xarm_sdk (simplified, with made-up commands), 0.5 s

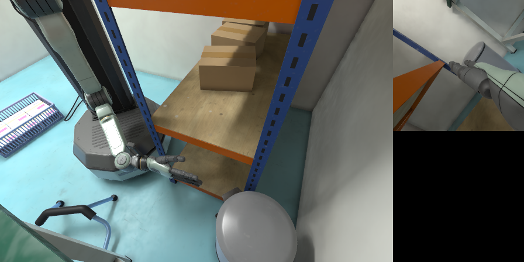R 482 294 392, -20 98 3, 98 20 -6, 56, tips 84 105 103, 44 175 111, 7 186 120, -29 175 115. Camera 904 225 1028, -62 18 -76, 36 93 -7
arm.set_servo_cartesian([482.5, 294.4, 391.7, -58.9, -86.3, -19.5])
arm.set_gripper_position(416)
arm.move_thumb(84.4, 104.9, 103.4)
arm.move_index(43.7, 175.2, 111.2)
arm.move_middle(6.8, 185.5, 120.3)
arm.move_ring(-28.9, 174.8, 114.9)

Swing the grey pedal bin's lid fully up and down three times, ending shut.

finish()
